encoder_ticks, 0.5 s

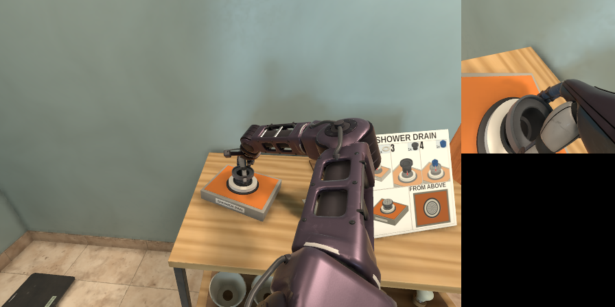R joints 21 106 -46 79 81 -41 49, 348 -662 93, -1 0 -100, 57 -82 -1, 81, tips 14 -10 103, 20 88 105, 5 88 106, -8 34 55, -18 32 50. Torso joints 616. Base. Head -62 29. Camera 92 -84 524, 41 -77 -49, -88 -47 0
2286,3250,1525,2950,2972,1579,2604,81,14,-10,103,20,88,105,5,88,106,-8,34,55,-18,32,50,616,0,0,2048,1340,2380

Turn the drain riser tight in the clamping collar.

2272,3162,1657,2877,2913,1484,2557,81,11,-8,104,20,88,105,5,88,106,-8,34,55,-18,32,50,616,0,0,2048,1340,2380
